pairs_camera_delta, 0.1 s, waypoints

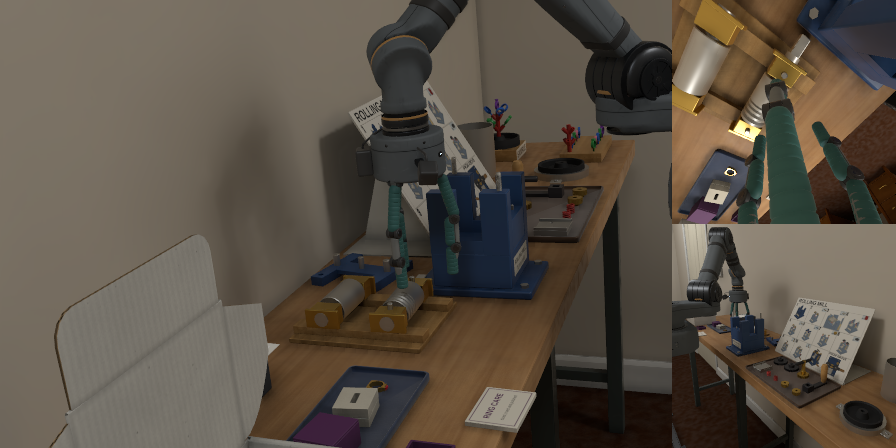R 119 62 1248, 12 95 29, 58 -30 76, 78. Base. Camera 511, -12 -95 -28

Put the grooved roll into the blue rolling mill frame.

position x=-1 y=-1 z=+0 rotation rx=-0.2 ry=+0.7 rz=+0.4 grip=+20
